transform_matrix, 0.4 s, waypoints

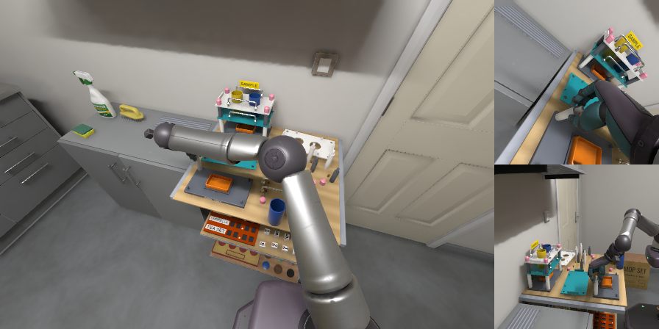R 493 533 946, 4 -2 -100, 100 0 4, 11, tips 15 30 124, 24 56 125, 5 56 125, -10 43 56, -22 42 51. Base. Camera 17 178 1517, 64 19 -75, 28 -96 0
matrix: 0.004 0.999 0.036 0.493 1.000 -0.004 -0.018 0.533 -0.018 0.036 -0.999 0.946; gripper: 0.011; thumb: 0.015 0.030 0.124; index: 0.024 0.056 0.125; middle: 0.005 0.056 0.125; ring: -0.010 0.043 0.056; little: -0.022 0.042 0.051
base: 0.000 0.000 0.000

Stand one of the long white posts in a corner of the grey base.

matrix: 0.012 0.999 0.040 0.493 1.000 -0.012 -0.012 0.533 -0.011 0.040 -0.999 0.946; gripper: 0.013; thumb: 0.015 0.028 0.124; index: 0.024 0.058 0.126; middle: 0.005 0.058 0.125; ring: -0.010 0.043 0.055; little: -0.021 0.042 0.051
